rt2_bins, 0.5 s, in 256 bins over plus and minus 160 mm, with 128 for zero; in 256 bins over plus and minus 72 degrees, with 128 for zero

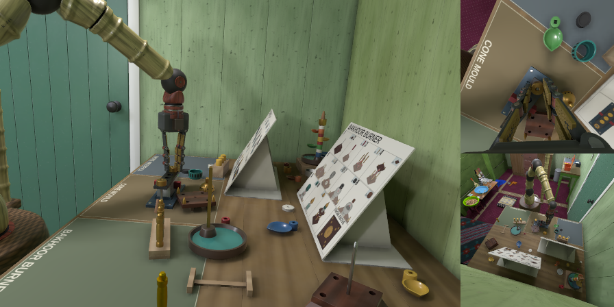R 449 357 84, 0 -1 -100, 82 57 0, 27. Base. Camera 658 -678 374, -2 97 -22, 100 3 6

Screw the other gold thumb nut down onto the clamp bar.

0 128 129 128 128 128 76 223 128 128 128
